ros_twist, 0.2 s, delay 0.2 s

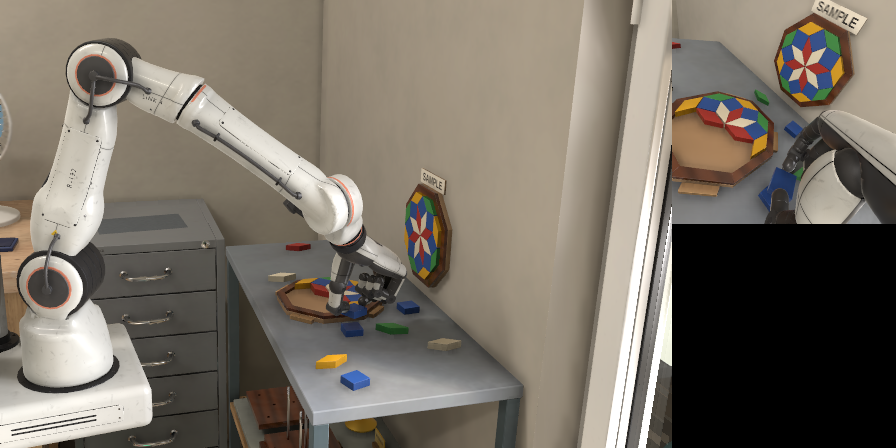R 575 -83 44, -6 19 -98, 95 32 0, 16, tips 24 39 154, 25 90 157, 9 63 90, -14 59 80, -31 59 73. Base. Camera -21 -1311 618, 39 87 -28, 92 -40 3

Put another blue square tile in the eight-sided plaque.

twist: {linear: {x: 0.005, y: 0.157, z: -0.011}, angular: {x: 0.03, y: 0.00, z: 0.53}}
gripper: {position: 0.001}
thumb: {thumb_x: 0.000, thumb_y: 0.000, thumb_z: 0.000}
index: {index_x: 0.000, index_y: 0.000, index_z: 0.000}
middle: {middle_x: 0.000, middle_y: 0.000, middle_z: 0.000}
ring: {ring_x: 0.002, ring_y: 0.007, ring_z: -0.004}
little: {little_x: 0.000, little_y: 0.000, little_z: 0.000}
cmd_vel: {linear: {x: 0.000, y: 0.000}, angular: {z: 0.00}}
